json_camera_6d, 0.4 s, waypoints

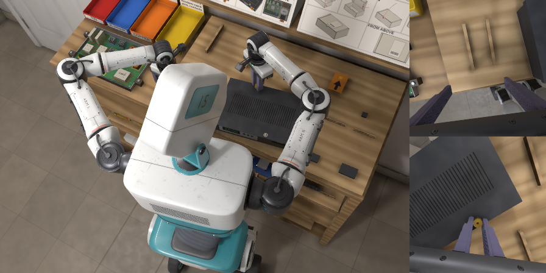R 206 -201 1603, 10 44 89, -49 -76 43, 21. L -114 -170 1601, 10 44 89, 85 43 -30, 128. Base. Camera 1448, -10 -44 -89
{"right": {"position": [0.206, -0.201, 1.603], "rotation": [-0.868, 0.479, -0.135, -0.487, -0.761, 0.429], "gripper": 0.021}, "left": {"position": [-0.114, -0.170, 1.601], "rotation": [0.520, -0.789, 0.327, 0.848, 0.433, -0.304], "gripper": 0.128}, "base": [0.000, 0.000, 0.000]}

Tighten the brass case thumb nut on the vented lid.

{"right": {"position": [0.206, -0.201, 1.603], "rotation": [-0.928, -0.281, 0.245, 0.358, -0.853, 0.381], "gripper": 0.016}, "left": {"position": [-0.113, -0.169, 1.600], "rotation": [0.520, -0.789, 0.327, 0.848, 0.433, -0.304], "gripper": 0.128}, "base": [0.000, 0.000, 0.000]}
